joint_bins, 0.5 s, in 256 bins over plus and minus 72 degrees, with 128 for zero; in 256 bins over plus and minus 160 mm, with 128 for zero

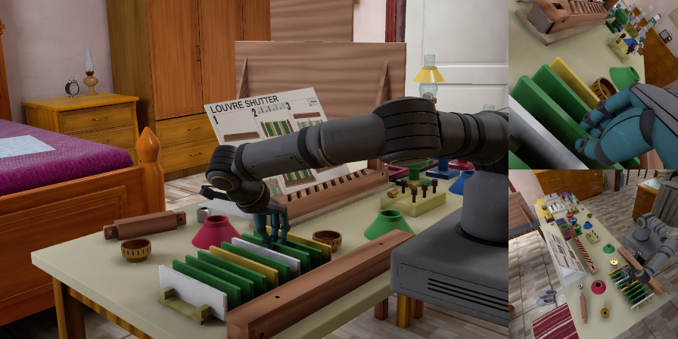R joints -83 75 -70 82 30 84 109, 419 195 55, -1 -9 -100, -7 -99 9, 3, tips 13 31 104, 21 46 105, 6 46 105. Torso joints 519. Base. Camera -262 1008 479, 64 -72 -25, -75 -66 -3

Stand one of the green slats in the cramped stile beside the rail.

126 109 120 140 126 119 115 0 128 128 128 128 128 128 128 128 128 128 128 128 128
